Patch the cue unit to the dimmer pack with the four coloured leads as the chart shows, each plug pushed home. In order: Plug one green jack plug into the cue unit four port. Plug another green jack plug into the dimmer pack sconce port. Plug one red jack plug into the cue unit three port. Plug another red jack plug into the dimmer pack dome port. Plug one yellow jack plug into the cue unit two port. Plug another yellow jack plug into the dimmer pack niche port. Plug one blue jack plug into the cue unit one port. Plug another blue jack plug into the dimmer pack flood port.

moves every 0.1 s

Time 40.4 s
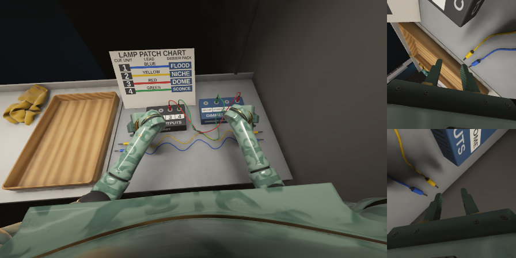C559 R574642347564568536504450587040e558607257 L426640334432568526515548413040e433606254 E496559

R502520491476494488500 L482519487474506508500
R501520494475494490500 L488524490474506506500
R501520495475495492500 L494526493474506504500
R501519496479496494500 L499525496479505502500
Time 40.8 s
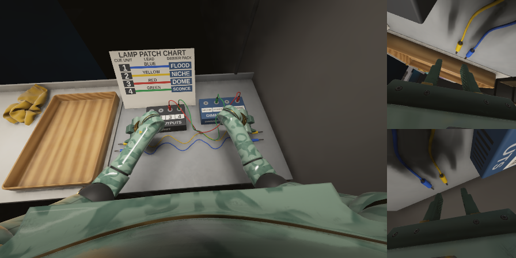C559 R575650344572567518491484598040e555605265 L420649330427568507503513401040e434604259 E496559

R501517497483497497500 L501520498486504501500
R500510498491498499500 L500511498493502500500
R500503499497499500500 L500504498
hold
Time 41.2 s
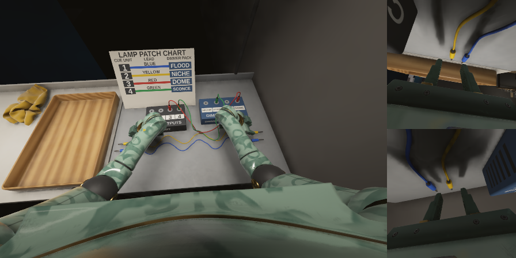C559 R575655343574567509487500599040e554603270 L420655329426567500500499400040e435603263 E496559

R500500500
hold
hold
hold
R506504500500501500488 L495504500500497500488
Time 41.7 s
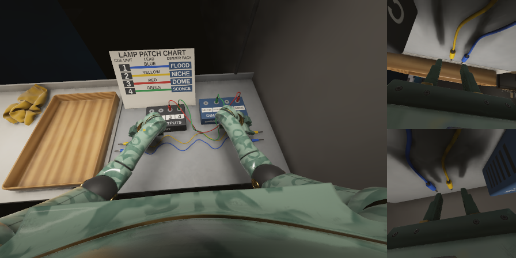C559 R575655344574567510487500599040e554603270 L421655329426568500500500400040e435603263 E496559

R511509500500502500500 L489509501500494500500
R514511500500503500500 L487512501500493500500
R512511501 L489512500500495500500
R509511500500501500500 L492511499500497500500
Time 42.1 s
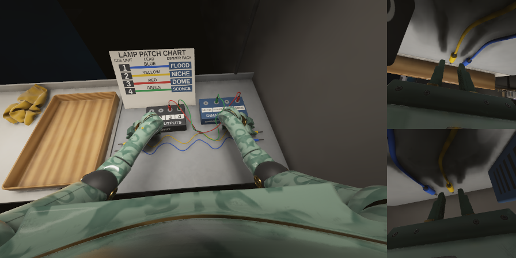C559 R580659344574567507491500600028e556602272 L416659329426567494508499400028e435601266 E496559

R506510499 L495510499
R503508500 L497508500
R502506501 L498506500
hold
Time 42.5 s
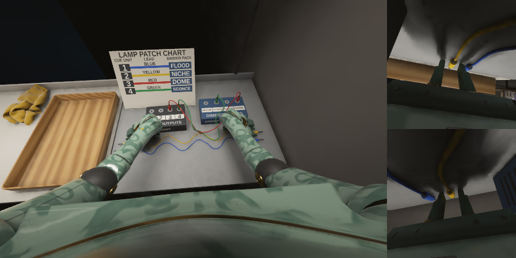C559 R582663344574567507491500600028e557601274 L414663329426567493509499400028e435600268 E496559

hold
R500500499
R500500499500500500472 L500500500500500500472
hold
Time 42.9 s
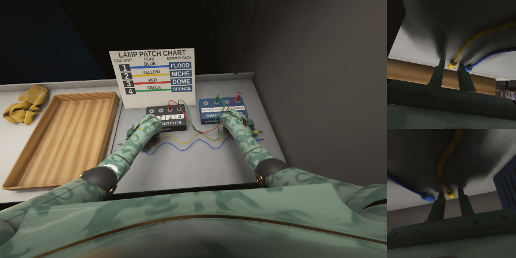C559 R582663344574567507491500600028e557601274 L414663329427567493509499400028e435600268 E496559

hold
hold
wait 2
R499493494 L504492495
R498484487501501501500 L507484490502500500500
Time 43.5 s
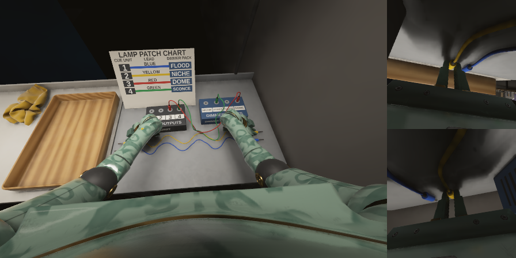C559 R582663343574567507491500600012e557602272 L415662328427568493509499400012e435600267 E496559

R497474479506502501500 L510477485509498500500
R496467474512503502500 L512471482516496501500
R494462472519504504500 L513468482521495500500
R493458471524505506500 L513467482524494498500e497511460
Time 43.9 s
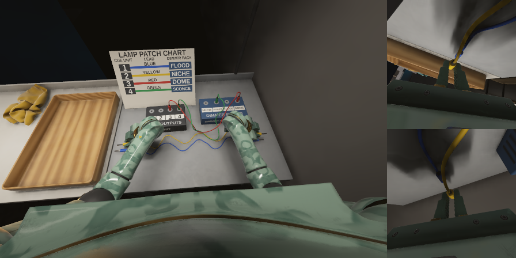C559 R580650334571569516494483598012e557608255 L420651322427569504513519403012e434606253 E496559

R490455473526506508500 L514466483526494496500
R485454478525507510500 L516466484526494495500
R478454490524507512500e489500476 L517466486525493493500
R472456504523507514500e491500494 L519466490524493491500
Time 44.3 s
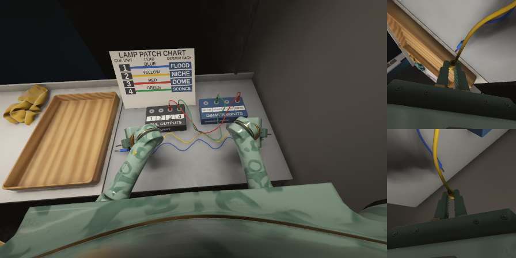C559 R573632325563569535507450586012e555610238 L426637316432569524523551417012e434609238 E496559

R466462518522507516500e492500511 L522467497524493489500
R463469528521507518500e493499523 L525468504523493487500
R461474535519507519500e494497530 L528472513522494485500
R461478538518506520500e493496532 L528477521520494484500
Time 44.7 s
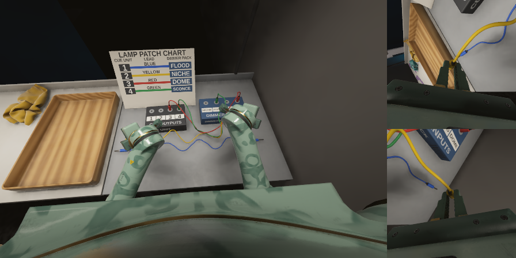C559 R561619333552570548527432569012e552609245 L435625316440570539539568437012e438610233 E496559

R462482540517506522500e491494533 L527483529519494483500
R463485541515506523500e494493534 L525488534518494481500
R463486542513506524500e490490533 L522494538517494480500
R462488543511507525500e486488532 L519500540515494479500
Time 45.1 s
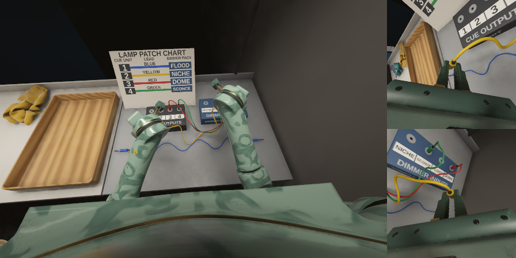C559 R543611352534571561558433547012e548606259 L447619330456572554564567463012e443609240 E496559

R461491543509507525500e490487533 L515506540514494478500
R462496543508507525500e493486532 L511511540512494477500
R464504542506507526500 L509515539510494476500
R467514540504507527500 L507517538509494476500
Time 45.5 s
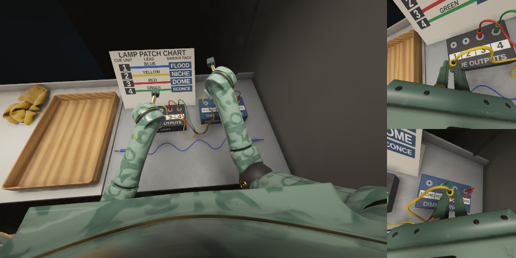C559 R528610370515573567583454532012e543600272 L453623347474573563586547480012e443608248 E496559

R473529533502507527500 L506518537507493476500
R481540525501507526500 L505519536505493475500
R489545517499506524500 L505519535503494475500
R494542511498505520500 L504518532502495478500e492492521
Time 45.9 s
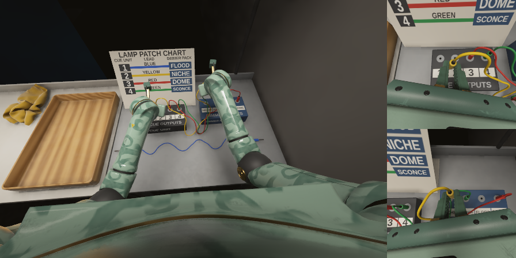C559 R519622381497574567596483523012e544597277 L455630360491574567598520491012e442605257 E496559

R497535506498504513500 L503515526501496484500
R499526503499502507500 L500511519500497491500
R501514501 L500506510500499496500
R501505500
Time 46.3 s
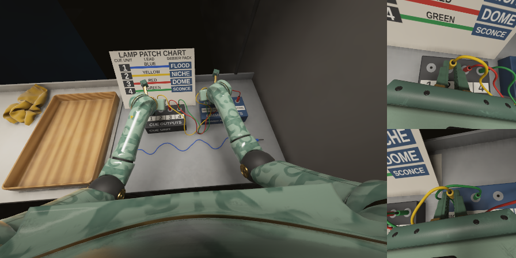C559 R518635384488574566598499519012e546597278 L456636371502574567600501497012e440602263 E496559

hold
hold
hold
hold
R500503499500500501500 L500503500501500499500
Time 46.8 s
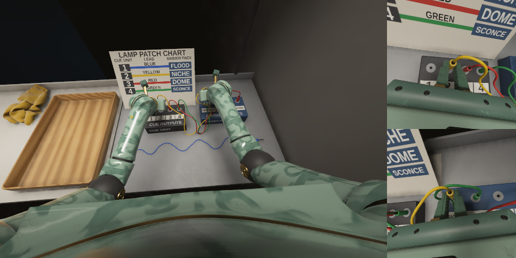C559 R518635384488574566598500519012e546597279 L456636371502574567600500497012e440603263 E496559

R500506498500500502500 L500506500
R500506498 L500507500501500499500
R500505499 L500505500501500500500
R500506499 L500505500
